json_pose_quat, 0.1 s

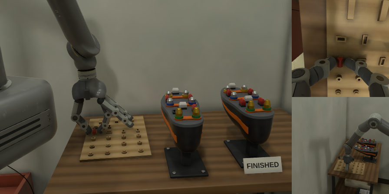R 604 178 33, 2 -3 -100, 49 -87 3, 17, tips 0 -21 176, 30 125 157, 0 19 178, -30 124 157. Base. Camera -159 -379 427, 86 40 -30, 41 -91 -3
{"arm": {"position": [0.604, 0.178, 0.033], "rotation": [0.016, 0.967, 0.253, 0.005], "gripper": 0.017, "thumb": [0.000, -0.021, 0.176], "index": [0.030, 0.125, 0.157], "middle": [0.000, 0.019, 0.178], "ring": [-0.030, 0.124, 0.157]}, "base": [0.000, 0.000, 0.000]}

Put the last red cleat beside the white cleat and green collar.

{"arm": {"position": [0.604, 0.178, 0.034], "gripper": 0.010, "thumb": [0.000, -0.017, 0.176], "middle": [0.000, 0.015, 0.178]}}
